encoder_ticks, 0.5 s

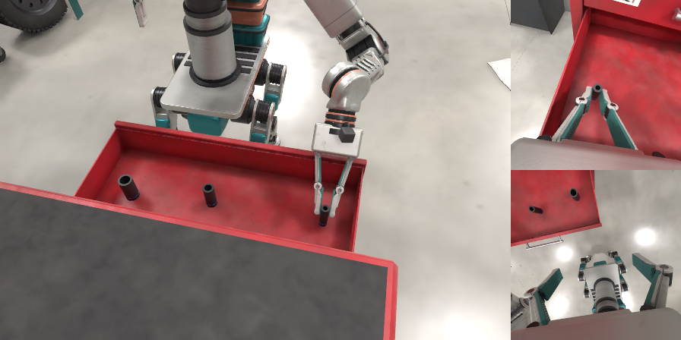R joints 141 14 -95 93 -93 112 -138, 495 -21 1051, 0 0 -100, 0 -100 0, 144. L joints 29 42 3 109 64 -90 37, 683 490 771, 69 0 -72, 0 -100 0, 18. Torso joints 167. Camera 1174 497 1527, -58 -19 -79, -25 97 -5
3654,2204,970,3109,995,3327,478,144,2375,2521,2080,3288,2779,1027,2470,18,167

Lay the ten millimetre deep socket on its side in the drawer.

3655,2204,970,3109,995,3328,478,144,2415,2546,2078,3307,2832,963,2516,0,167
